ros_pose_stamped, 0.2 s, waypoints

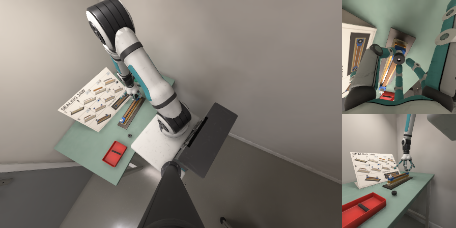R 496 -82 97, 0 0 -100, -93 37 0, 36, tips 0 -26 147, 113 -37 129, 16 21 147, -15 21 147, -113 -37 129. Base. Camera -24 141 927, 21 -29 -93, -81 -59 0
pose: {position: {x: 0.4957, y: -0.0824, z: 0.0973}, orientation: {x: 0.560, y: -0.828, z: -0.001, w: 0.000}}
gripper: {position: 0.0357}
thumb: {thumb_x: 0.0000, thumb_y: -0.0259, thumb_z: 0.1469}
index: {index_x: 0.1128, index_y: -0.0368, index_z: 0.1292}
middle: {middle_x: 0.0156, middle_y: 0.0207, middle_z: 0.1471}
ring: {ring_x: -0.0149, ring_y: 0.0211, ring_z: 0.1468}
little: {little_x: -0.1128, little_y: -0.0368, little_z: 0.1291}
base: {forward: 0.0000, left: 0.0000, turn_left: 0.000}

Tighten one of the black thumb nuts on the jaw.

pose: {position: {x: 0.4964, y: -0.0834, z: 0.0965}, orientation: {x: 0.560, y: -0.829, z: -0.001, w: 0.000}}
gripper: {position: 0.0351}
thumb: {thumb_x: 0.0000, thumb_y: -0.0256, thumb_z: 0.1469}
index: {index_x: 0.1129, index_y: -0.0369, index_z: 0.1290}
middle: {middle_x: 0.0156, middle_y: 0.0206, middle_z: 0.1471}
ring: {ring_x: -0.0147, ring_y: 0.0211, ring_z: 0.1469}
little: {little_x: -0.1120, little_y: -0.0364, little_z: 0.1295}
base: {forward: -0.0001, left: 0.0000, turn_left: 0.000}
